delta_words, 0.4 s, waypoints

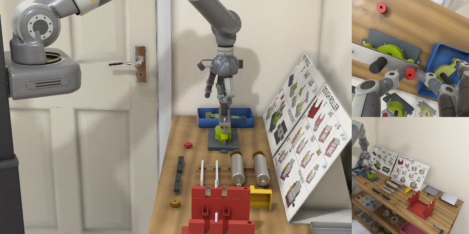R 171 626 2011, 0 100 0, -25 0 97, 22, tips 0 -24 175, 30 105 171, 0 21 177, -30 103 172. Base. Camera 1551, 0 32 95, 100 0 0

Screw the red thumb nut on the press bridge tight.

R up 1 cw 51 close 15t500510497i500493504m500485495r500491504 B500500500
